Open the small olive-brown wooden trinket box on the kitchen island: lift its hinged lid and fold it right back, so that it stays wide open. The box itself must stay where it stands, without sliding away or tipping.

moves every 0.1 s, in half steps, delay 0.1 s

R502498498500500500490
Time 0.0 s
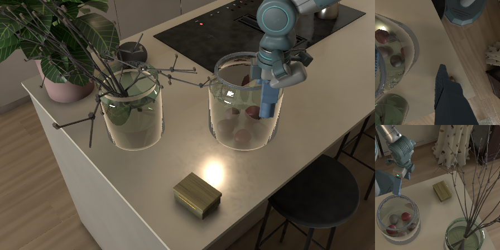C542 R541641420500600500492500400090e615526386

R501500490498506502500
R500504478494518506473
R497510464489530507500
R493516455487538511477
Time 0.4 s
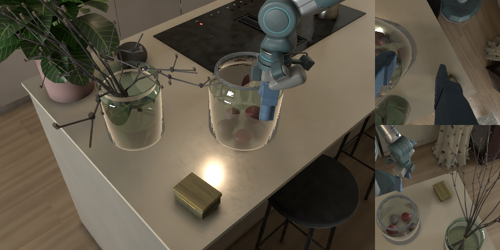C542 R541642417498600497484497401063e615526386

R487524455485542513500
R487530459483544513480
R484536467483544513500
R484540473483544513480
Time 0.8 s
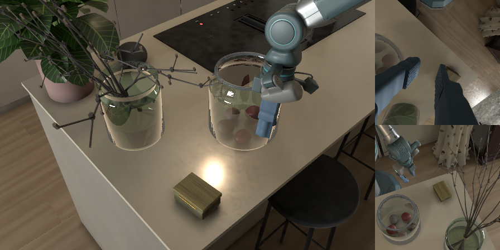C542 R537649408486598487452482414029e615526386

R482540477483544513500
R479542480483544513485
R479542486483544513500
R477542490483544513500
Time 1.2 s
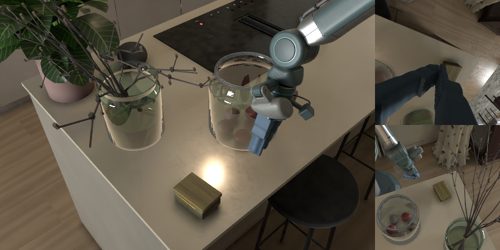C542 R533658404473595482430468436000e611529388

R474540496483544513500
R474540498483544513500
R474540504485544513500
R471540508485544513500
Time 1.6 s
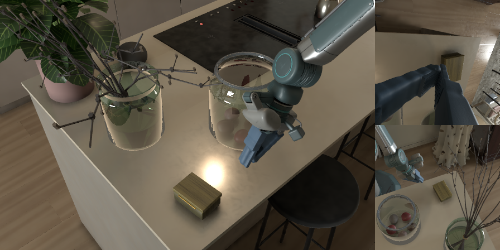C542 R527667404460590482417456465000e605534391

R469536510485544513500
R467534514483544513500
R469530516485542511500
R471524518487538511500
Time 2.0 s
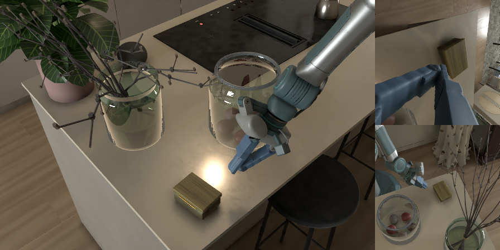C542 R520676407448584486415447497000e599540395

R477516514489532509500
R483510511491524507500
R490502505496514506500
hold
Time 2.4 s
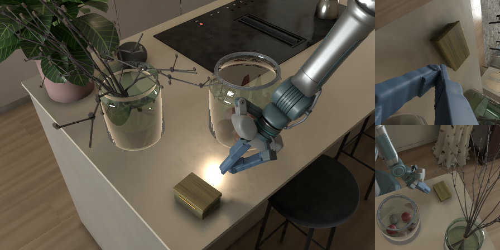C542 R516679410442581490419444515000e596543396

hold
R502498498
R502498498
R500500498
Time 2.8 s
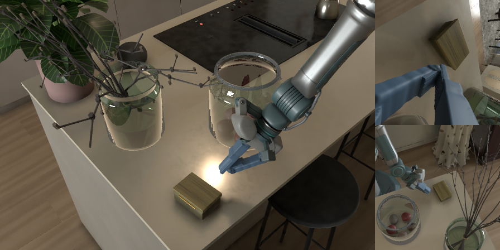C542 R516679410441581491419443516000e596543396

R496510494
R493524491
R489534489
R487536487
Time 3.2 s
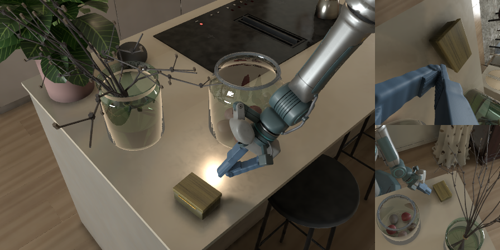C542 R514683409442581491419443516000e592547396

R485532487502500500500
R487524489
R489516489
R491506491
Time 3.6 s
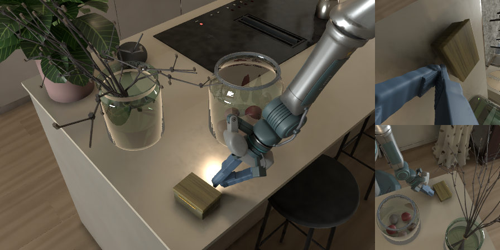C542 R511689407442581491419443515000e587551396

R492500493
R496496494
R500492494
R502488496
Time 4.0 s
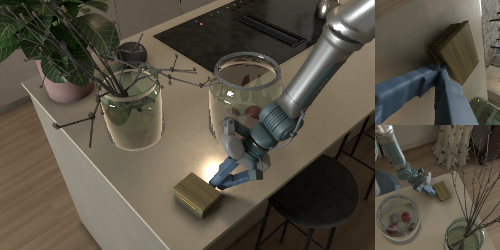C542 R510690406442581491419443515000e587552395

R502486498
R500484498
R500480498
R500478496
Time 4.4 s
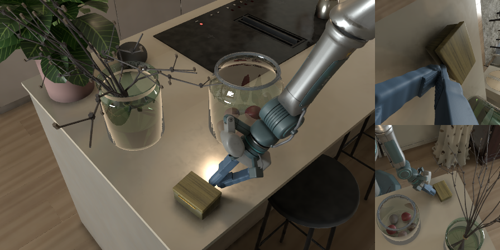C542 R510687406442581491419443515000e588550395

R498476494
R497476492
R493472489
R489468485500500502500
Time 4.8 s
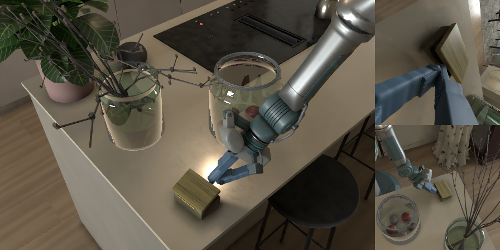C542 R509683405442581492419443515000e590547393

R485468481
R484470479500500502500
R480474474500500502500
R478480472500500502500
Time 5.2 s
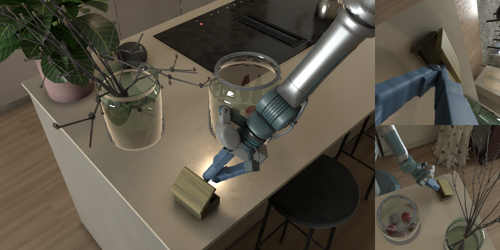C542 R505677401441580492420442516000e592544390

R476484470500500502500
R476486472500500502500
R478490472500500502500
R482496477500500502500
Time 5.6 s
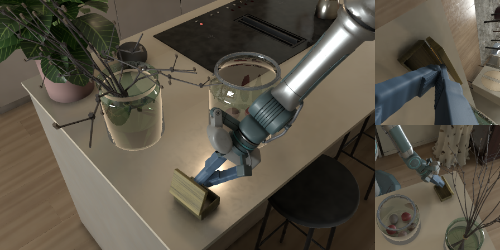C542 R500674396440579491420441516000e591544386

R484498479
R487498483
R493498487
R497500492
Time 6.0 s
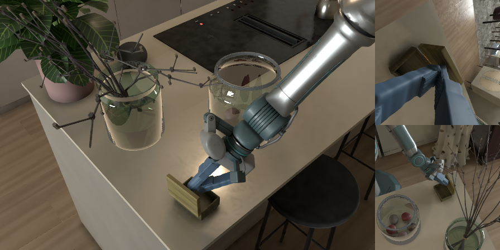C542 R496674392439579491421441516000e589545384

R498500496500500502500
hold
hold
hold
